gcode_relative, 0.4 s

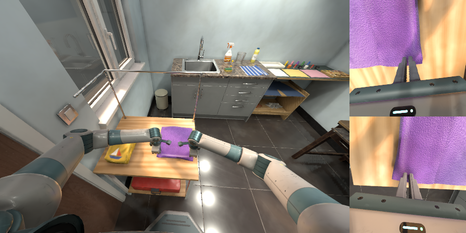R 556 -84 821, 14 0 -99, 99 0 14, 7. L 562 152 821, 14 0 -99, -99 0 -14, 7. Base. Head 4 45. Camera 137 6 1629, 70 5 -71, 7 -100 0

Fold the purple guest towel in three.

T1 G91 G1 X-10.9 Y-0.2 Z-0.9 A0.0 B0.0 C0.0 S8.6
T2 G91 G1 X-12.0 Y-0.4 Z-1.3 A0.0 B0.0 C0.0 S8.7
